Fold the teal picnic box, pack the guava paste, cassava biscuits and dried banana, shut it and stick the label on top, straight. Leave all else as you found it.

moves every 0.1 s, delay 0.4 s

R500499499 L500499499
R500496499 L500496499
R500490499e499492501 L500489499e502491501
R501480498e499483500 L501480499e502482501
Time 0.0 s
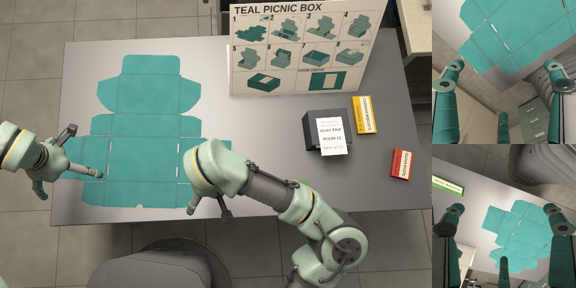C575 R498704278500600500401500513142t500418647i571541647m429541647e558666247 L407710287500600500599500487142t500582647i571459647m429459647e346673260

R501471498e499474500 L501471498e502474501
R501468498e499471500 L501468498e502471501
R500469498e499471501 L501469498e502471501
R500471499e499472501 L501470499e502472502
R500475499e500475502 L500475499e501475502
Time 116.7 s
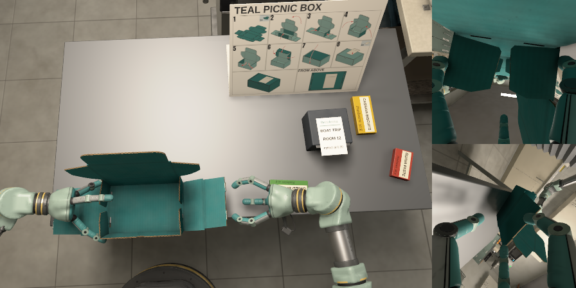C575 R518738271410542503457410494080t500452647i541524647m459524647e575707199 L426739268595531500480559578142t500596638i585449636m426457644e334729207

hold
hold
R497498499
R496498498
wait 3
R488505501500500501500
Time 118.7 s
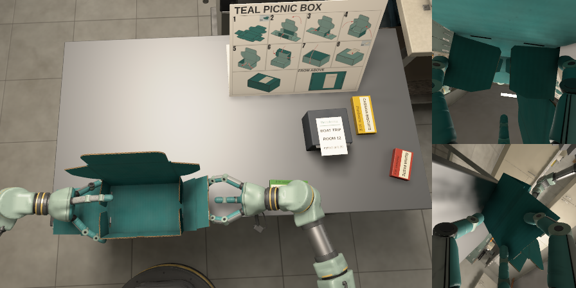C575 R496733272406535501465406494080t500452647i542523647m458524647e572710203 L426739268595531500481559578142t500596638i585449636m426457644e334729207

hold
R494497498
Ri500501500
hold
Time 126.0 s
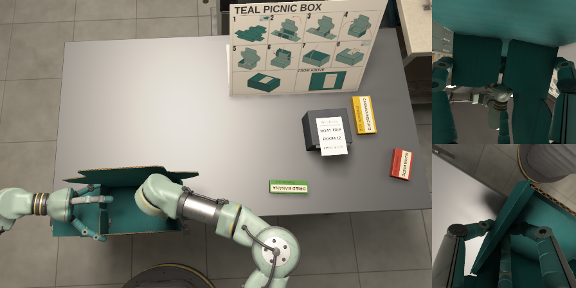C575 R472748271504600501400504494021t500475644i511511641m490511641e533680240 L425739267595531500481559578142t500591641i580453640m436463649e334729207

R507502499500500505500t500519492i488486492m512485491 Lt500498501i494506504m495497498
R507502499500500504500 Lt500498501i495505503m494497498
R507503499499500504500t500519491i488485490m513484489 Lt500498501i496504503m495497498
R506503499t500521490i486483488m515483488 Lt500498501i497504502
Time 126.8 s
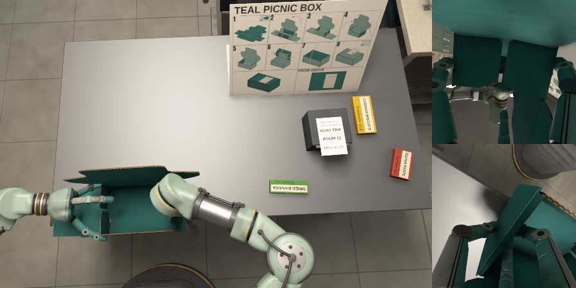C575 R474748271494600500400494494014t500482643i507512641m494512641e540682237 L426739267595530500481559578142t500591641i580453640m433461648e334729207

Rt500520489i481486485m519486484
Ri480486484m520485483 Li497502502m499500500
Rt500521487i479485482m521484481
Rt500522487i478485481m522484480
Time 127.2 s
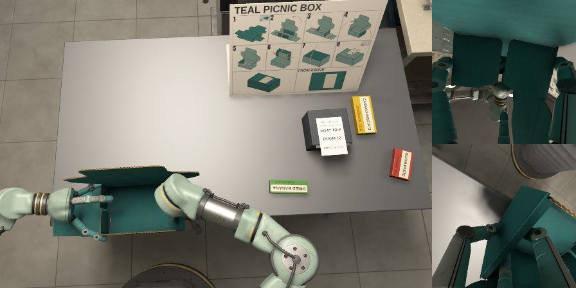C575 R475749271493600501400493494004t500487642i506507640m495507640e541683237 L426739267595531500481559578142t500591641i581453640m430460647e334729207

R500503499500500499500t500517490i483488486m517487486 Lt500497501i495504503m503501501
R499504499500500497500t500512494i489492492m511490492 Lt500496501i493505504m505502501
R498506499500500495500t500508496i493494495m507493495 Lt500496502i492506505m505503502
R498508499499500494500t500506498i496496497m505495497 Lt500494503i490507506m507504503
R497508498499500495500t500503499i498498499m502497499 Lt500493503i489508506m506504502
R496507498t500501500i499500500m501500500 Lt500494502i490507505m504502501
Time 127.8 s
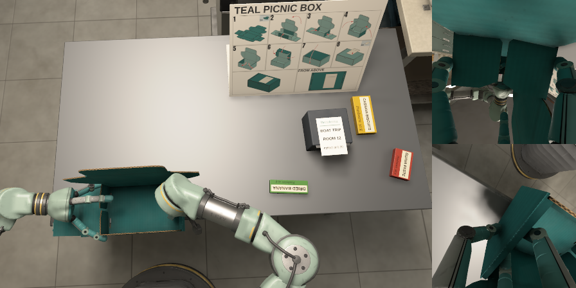C575 R475748271494600501400494494004t500487643i506507641m495507640e540682237 L426739267595531500481559578142t500591641i581453640m432460648e334729207

R495504498t500500499i500501500m499501500 Lt500496502i492506505m500500499
Rt500499499i501502500m498502500 Lt500497501i493506504m496498499
R497489498t500498499i503502500m497502500 Lt500498501i494505503m495497498
R498470498t500499499i503502500m497502500 Lt500498501i495504503m495497498
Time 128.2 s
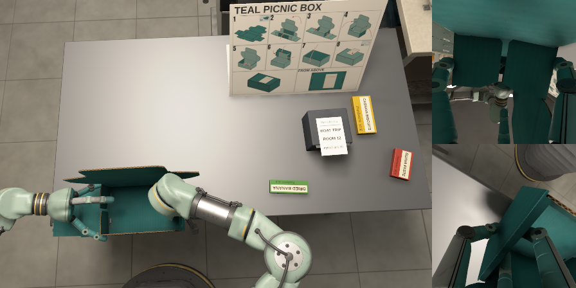C575 R474750271500600500400500494007t500485644i507507641m495507641e537682239 L425739267595531500481559578142t500590642i580453640m439464650e334729207

R499451499t500500499 Lt500498501i496504503m496498499
R500440499t500501499 Lt500498501i498504502m497498499
R503448498500499504500t500503499i499500500m501500500 Li498503502m497499499
R508467498501496511500t500503499 Lm498499499
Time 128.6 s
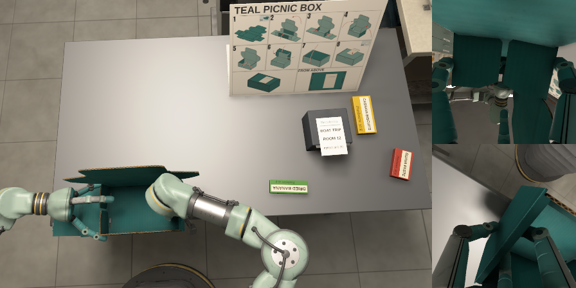C575 R474748270500600500400500494014t500480644i510509641m492509641e536680239 L425739267595531500481559578142t500591641i580453640m434462648e334729207

R513487498501493517500t500496502i507501504m492500504 Lt500498501
R517500499501491521500t500498502i503498503m495498503 Li498502502
R515503499501492519500t500495503i509502504m490502504 Li497503502
R510502499 Lt500497502i496504503m502501501
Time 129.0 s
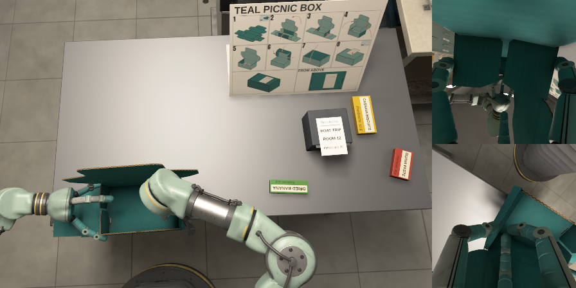C575 R474732270496600500400496492014t500482643i510510641m491509641e539672237 L425739267595531500481559578142t500591641i580453640m430460647e334729207

R504500499501498506500m495503502
Lt500496502i495504503m503501501
Li496504503
Lt500497501i497504502m500499500
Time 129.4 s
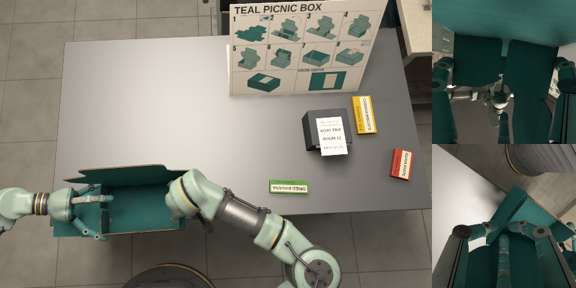C575 R478732270476597500404476484026t500478646i518510646m482510646e550678231 L426739267595531500481559578142t500592641i580453640m430460647e334729207

Lt500498501m499499500
Li498503502m498499500
R501499498
R502499498 Lt500498501i498503501m499500499
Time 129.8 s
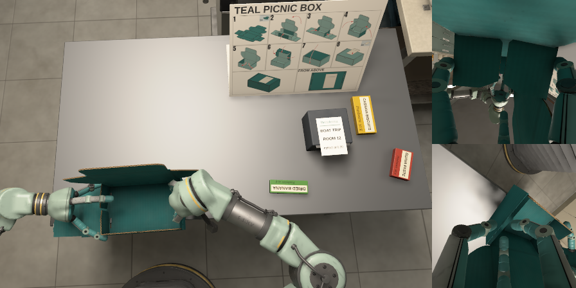C575 R478732270474597500405475484030t500477646i520512646m480511647e551679230 L426739267595531500481559578142t500591641i580453640m431460648e334729207

hold
R501499499 Li498502501m499500499
Li497503502
Lt500497502i496504503m502501501
Lt500496502i495504504m503502502
R500500499 Li494505504
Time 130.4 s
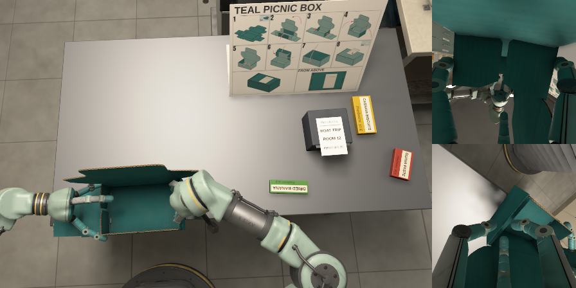C575 R479732270474597500405475484030t500477646i520512646m480511647e552679230 L426739267595531500481559578142t500591641i580453640m430460647e334729207

R500503500 Lt500497501i495504503
R500507501 Lm500500499
R500509501 Lt500498501i497504502m499499499
R500510500 Lm498499499
R500510499 Li498503502
R501512499i500500501
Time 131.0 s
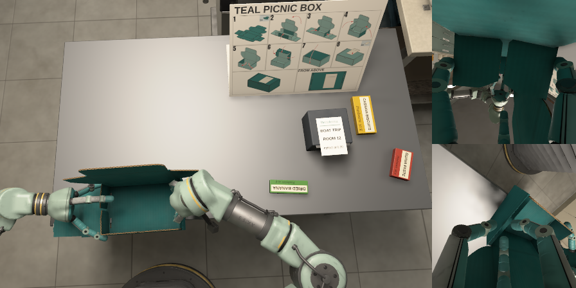C575 R478733270474597500405475484030t500477646i520512646m480511647e551680230 L426739267595531500481559578142t500591641i579453641m433461649e334729207

R501516499 Lt500498501i498502501m499499499
R501518500 Lm499499499
R501519500i501499502 L500499500
Ri502499503 Lm499499500
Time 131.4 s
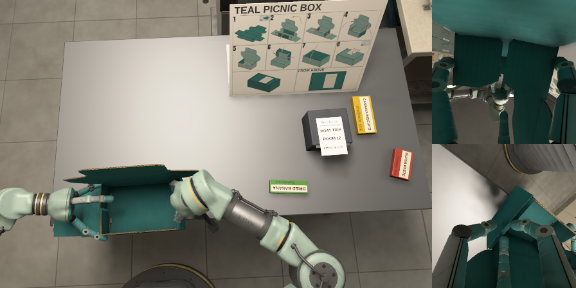C575 R478735271474597501405474483030t500477646i519512645m480512646e551681230 L426739267595531500481559578142t500592641i580453641m431460648e334729207

Ri502498504 Li499501501
hold
Ri503498505m502499501 Lt500496502i497503502m502502501
R501517500500500498500 Lt500495503i495504503m504503502
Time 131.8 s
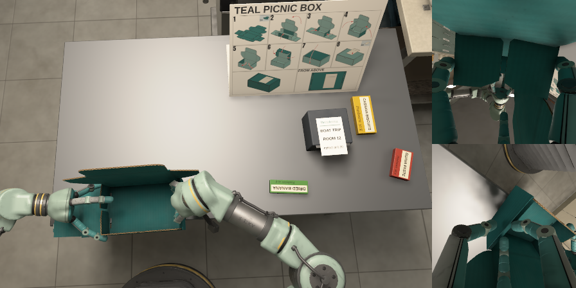C575 R478735270473596501405473483031t500477646i519513644m479512646e552682230 L426739267595531500481559578142t500593641i580454640m430460647e334729207

Ri503497506m502498501 Lt500495502
Ri504497506
R501519500 Li496503502m501500500
R501521500 Li496504503m501500500
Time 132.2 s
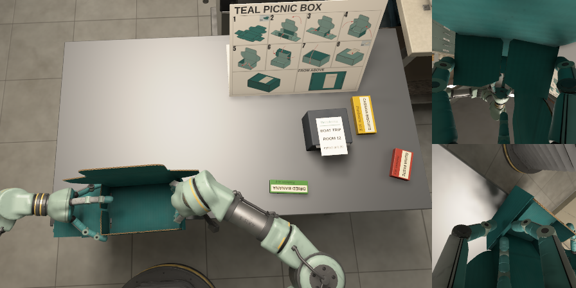C575 R478735271472596500405473483031t500477646i519513644m479512647e552682230 L426739267595530500481559578142t500592641i580454641m431460648e334729207

R501522501i506497505 Lt499494503i494505504m503501501
R501524501 Lt499495502i495505503m502501500
Rm503498499 Lt499496502i497504502m499500500
Ri507497506 Li498503502m497499499
R501524500 Lt499497502i499502501m496498499
Ri508496506 Lm497498499
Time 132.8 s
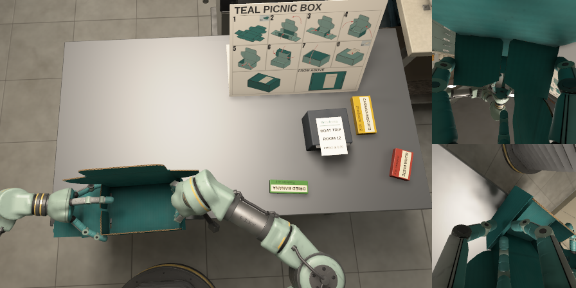C575 R478735270472596500405473483030t500477646i518512645m479512647e551682230 L425739267595530500481559578142t500592641i579454641m435462649e335729207

hold
Lt500497501i499501501m498499499
R501524501i510497506m502499499
hold
R501523501i511497507 Lm499499499
R501515501
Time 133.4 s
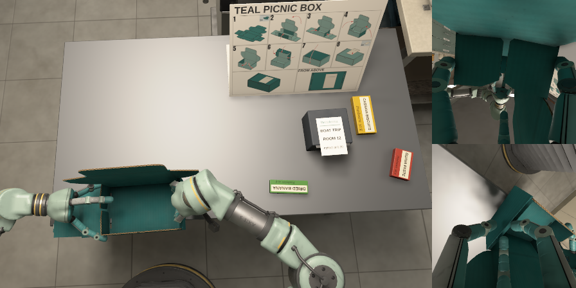C575 R478735270472596499405472483029t500477646i518512645m481511647e551682230 L426739267595530500481559578142t500592641i580454641m430460647e335729207

R501506501i512497507m501500500
R501497501m499501500
R501491499i512497505
R501491497
hold
Ri503501500
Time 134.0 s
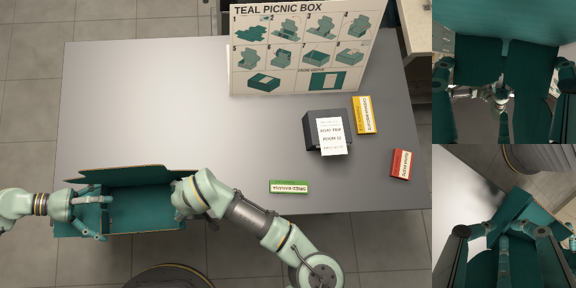C575 R478734271473596499405473483029t500477646i520511649m482511646e551681230 L426739267595530500481560578142t500591641i581453640m430459647e334729207

Ri495504497 Li497502501
Ri493504497
Ri492502496
Ri495500497 Lt500496502i495504503m503502502
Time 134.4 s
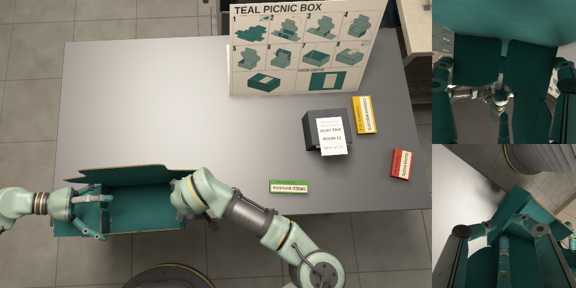C575 R479733271474597500405475483035t500477646i530509652m481511646e551679230 L426739267595531500481559578142t500591641i581453640m430459646e334729207

R497498499500501500500t500503500i491496498m502498500e497497502 Lm504503502
R483494495498506501500t500504500i494496499m503498500 Lt500499500i498501501m501501500
R466490492496511502500t500504500 L499499498t500501499i501499499m497498499
R452489488494516502500t500504501i497498500m503498501 L498499499t500503498i503499498m495497498
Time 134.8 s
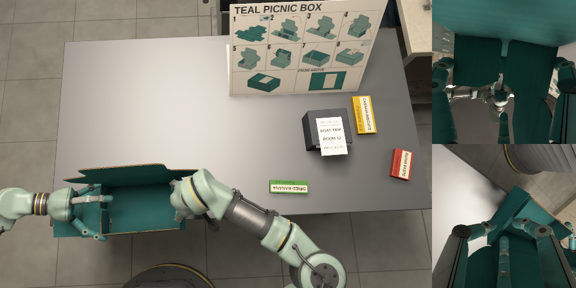C575 R479732271474597500405475483030t500477646i521512647m481511646e551679230 L426739267595531500481559578142t500591641i580453640m430459647e334729207

R446492487493519502500t500501500i499499499m501500500 L496499499t500504497i504498497m495497497
R451507487494518502500t500506497i490495495m508495496 L489497498t500505497i504498497m496497497
R461523489495515502500t500502500i499500500m502499500 L481496497t500501499i502500498m491495493
R476539492t500505498i494497497m506496497 L475495497t500499501i499502501m491495494
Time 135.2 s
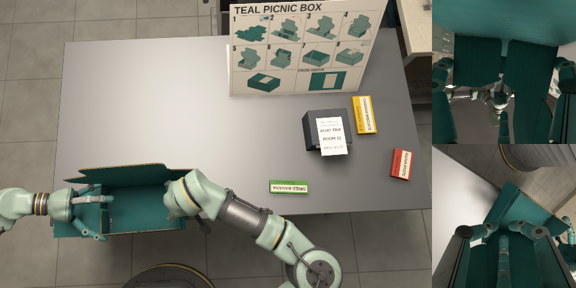C575 R471730269473596500404473493020t500482647i515508647m483509646e547678233 L426739267595531500481559578142t500592640i581452639m429459647e334729207

R489548496499505501500t500509496i491494494m511494494 L473494496501500501500t500492506i496503504m503502503
R497550498t500498501i504502502m498501502 L471493496503500505500t500486508i491506507m509505505
R500546499i507504504 L469493494506500510500t500487507i490506508m511506506
R501538499t500494503m494504504 L466493493507499514500t500490503i489506506m511506502
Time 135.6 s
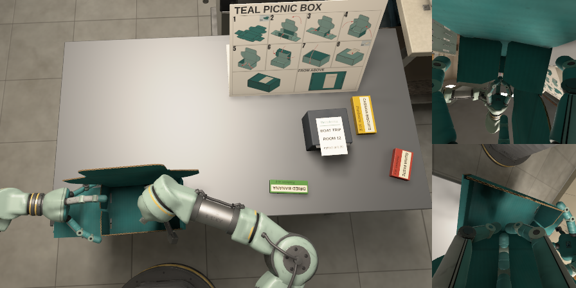C575 R457735266471596499405472512011t500486646i510506645m488507645e538683238 L420738267595531500481559578142t500595638i584451637m422455641e331728205

R501529498 L465494491506498515500t500494501i490506504m510506501
R501518499 L467495490500495512500i490506502m510506500
L471496488494492507500t500498500i489507501m510506500
L477498489489490503500t500496500i489506500m510506500
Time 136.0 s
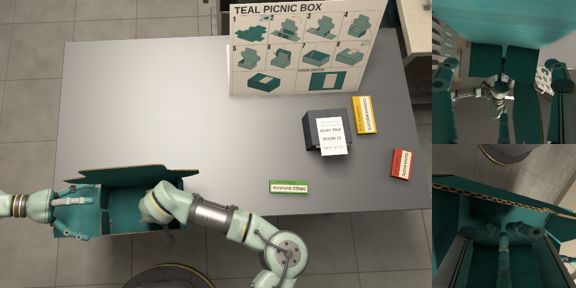C575 R456751266471596499405471513014t500484646i513507646m487507647e537693238 L410737266592538502476554581142t500581646i574457645m432460647e325722201

Rt500494504 L482500490487489500500t500490500i490506500m510506500
R498506499t500492505 L486500491486489498500t500489500i490505500m510506500
Rt500491505 L487500492486489497500t500490500i490506500m510506500
Rt500489506 L488499492486489496500t500492500i490506500m504502500e493502486
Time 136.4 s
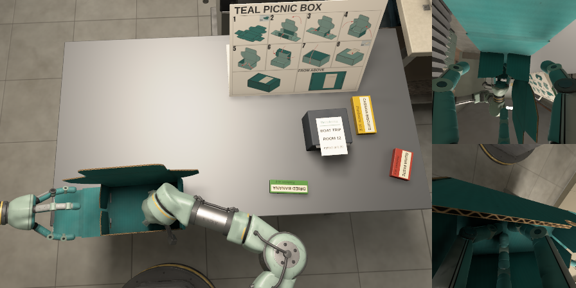C575 R456754266471596500405471514012t500489643i514508647m486508647e537695237 L400736263587548508464553577123t500576647i560466647m445468647e318716196

Rt500488506 L488499492486489496500t500492500i490506500m504502500e493502485
Rt500487506 L489499491486489496500t500491500i496502500m503502500
Rt500487506 L488500491486489497500t500490500i496502500
Rt500486506 L489500491486489497500t500494500i499500500m501500500
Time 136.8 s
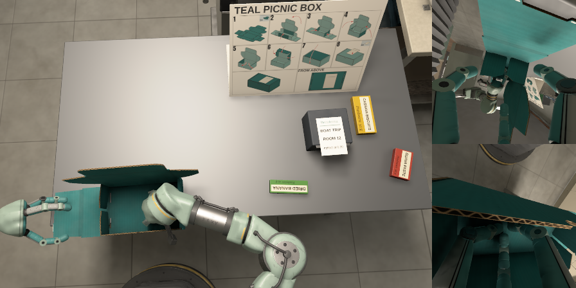C575 R456754266471596500405471514012t500489644i514508647m486508647e537695238 L395736260588547511456566561095t500562647i547473647m455474647e314716190

Rt500485506 L488499492486489497500t500494500i487507498m512507498
Rt500485507 L489499491485489496500t500499500i499501500m501500500
Rt500484507 L489499492486489497500t500494499i494504499m506504499
Rt500484507 L489500491486489497500t500498500i505497501m495497501
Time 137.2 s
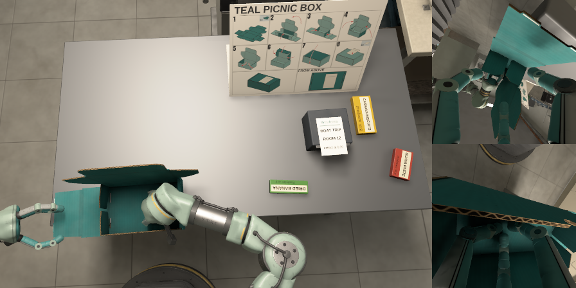C575 R456754266471596500405471514013t500488645i514508647m486508647e537695238 L392736257588546515453575546084t500552647i543475647m458476647e311715185

Rt500483506 L489500491486489497500i504498500
Rt500483506 L489500491486489496500
Rt500482506 L489500492485489496500
L490499492486490496500
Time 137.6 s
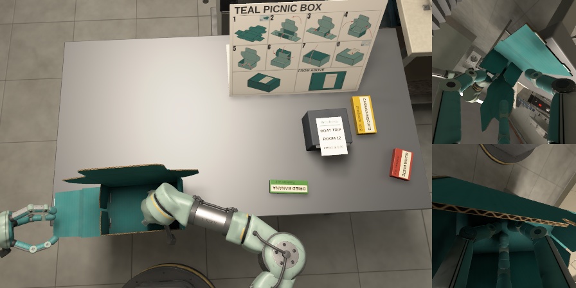C575 R456753266471596500405471513014t500487645i514508647m486508647e537695238 L388736255587545518451583527073t500547646i537478646m463479646e309713180

Rt500482506 L490499492486490497500
L490499491486490497500
L490500491486489497500
L492507493490491497500
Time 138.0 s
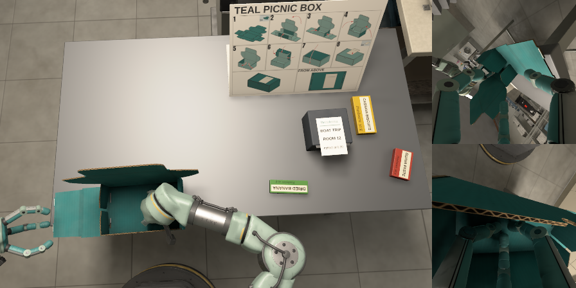C575 R456753266471596500405471513014t500486646i514508647m486508647e537695238 L384736252587545522453588507080t500548647i541476646m459476647e306711175

L494514495495494497500
L496519496499496497500
L496521497500497497500
L497522497501497497500
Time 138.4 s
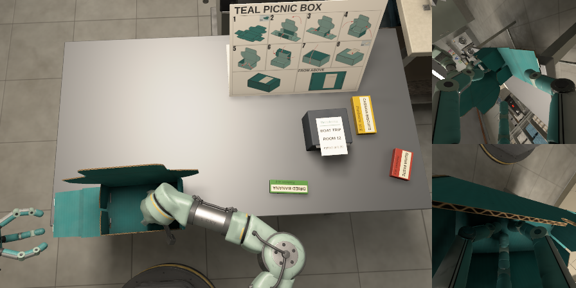C575 R455753266471596500405471513015t500486645i514508647m486508647e537695238 L381737250586545525456589489080t500548647i542476646m459476647e304708170

L497521497501497497500
L499515497
L499508499
hold
